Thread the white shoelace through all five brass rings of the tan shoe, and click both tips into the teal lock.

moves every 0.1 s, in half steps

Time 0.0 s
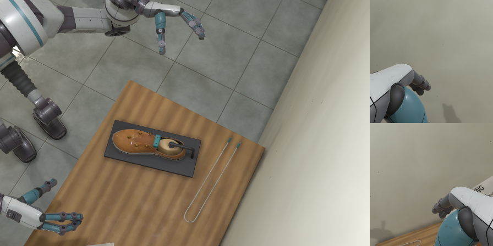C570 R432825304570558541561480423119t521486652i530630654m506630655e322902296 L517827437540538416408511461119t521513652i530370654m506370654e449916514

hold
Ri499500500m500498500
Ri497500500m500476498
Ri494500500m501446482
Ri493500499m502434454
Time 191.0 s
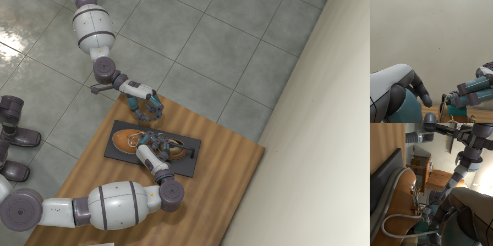C570 R498870371530539587410481539000t522547633i528567636m509556579e400832298 L493874384542556429419558499003t524459633i527425635m509446593e410849530

Rt501503498i500497498
Rt499501500i501500500
Rt499500500i500501500
Rt499499500i500501500
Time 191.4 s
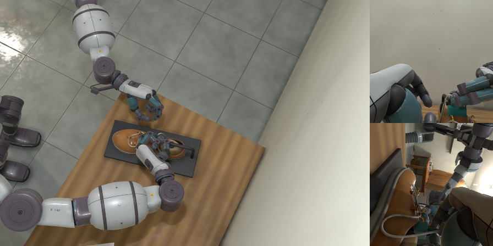C570 R498869371530539587410481539000t521547633i528567636m509556579e400832297 L493874384542556429419558499003t524459633i527425635m509446593e410849530

Ri500501500
Rt500498500i500502500
Rt500495500i500506500m500500501
Rt502492500i499511499m500499507
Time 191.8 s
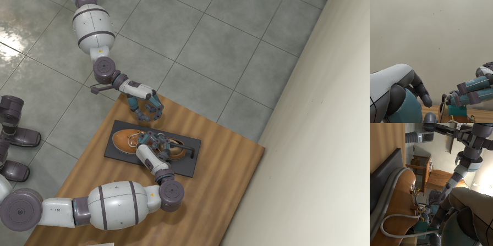C570 R498869371530539587410481539000t521545633i528570636m509556579e400832298 L493874384542556429419558499003t524459633i527425635m509446593e410849530

Ri499508499m500498509
Rt502497500i499504500m500499509
Ri499500500m500500507
hold
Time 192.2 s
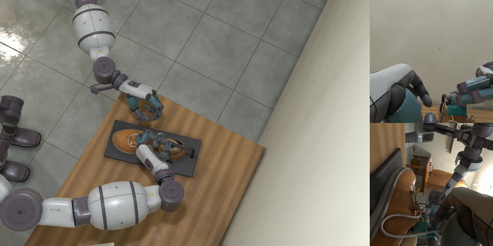C570 R498869371530539587410481539007t523539633i527578635m509554590e400832298 L493874384542556429419558499003t524459633i527425635m509446593e410849530

R500498500m499501503
R500494500
R500486500m500500501 L498498502
R500480500 L497496507e502488508
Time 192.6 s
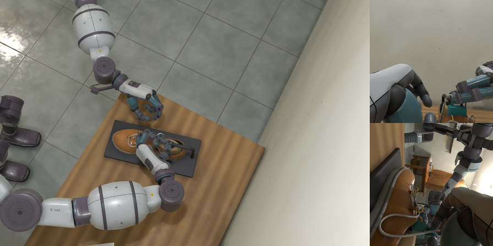C570 R498868371530539587410481539007t523539633i526578635m508554592e400832297 L493874384542556429419558499003t524459633i527425635m509446593e410849530

R498470498 L493490516t500503500i499496500
R493464497 L487482525t500507500i499493500
R481458498t501497500i500504500 L480476533t500508501i499492500
R465456499t500494500i499506500e472484452 L477472537
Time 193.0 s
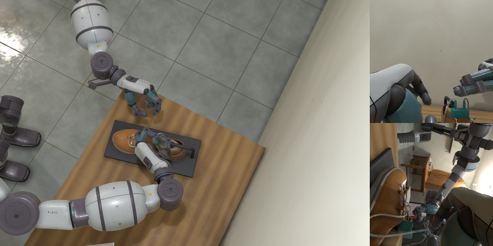C570 R497861371530539587410481539008t524538633i526578635m509554593e399829294 L491871389542556429419558498012t524465633i526419635m509446593e408846535

R449452500t500494500 L477472537t500502500
R436452498 L479472539
R431452499 L479472537
R429456500 L479472537e481468536
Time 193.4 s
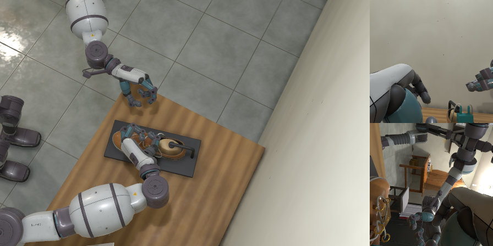C570 R485852371531539587410482540016t524533633i525583635m509554593e389827281 L486866397542556429419558499015t524467633i525416635m509446593e404841543

R439462500 L482476532
R453470499 L489482525
R471482500 L493492514
hold
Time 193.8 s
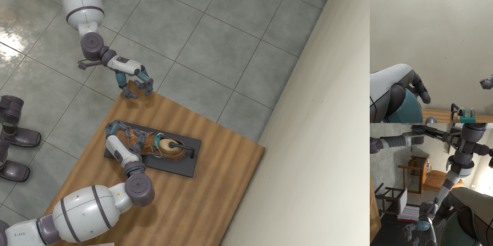C570 R475846371531539587410482540016t524533633i525584635m509554593e382825273 L483862402542556429419558499015t524467633i525416635m509446593e401837548

hold
hold
hold
hold
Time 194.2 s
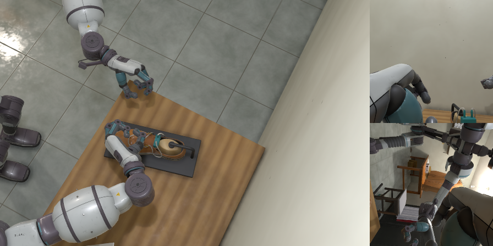C570 R475846371530539587410481539016t524533633i525584635m509554593e382825273 L483862402542556429419558499015t524467633i525416635m509446593e401837548

hold
hold
L500500500
hold
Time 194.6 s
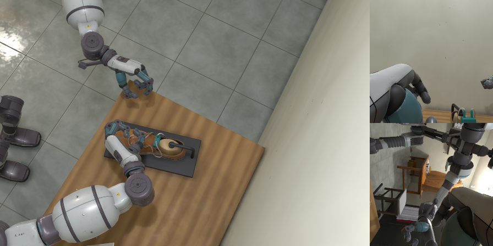C570 R475845371530539587410481539016t524533633i525584635m509554593e382825273 L483862402542556429419558499015t524467633i525416635m509446593e401837548

hold
hold
hold
hold
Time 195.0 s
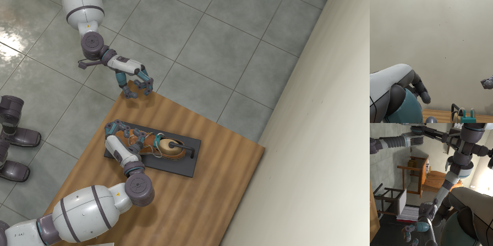C570 R475845371530539587410481539016t524533633i525584635m509554593e382825273 L483862402542556429419558499015t524467633i525416635m509446593e401837548

done
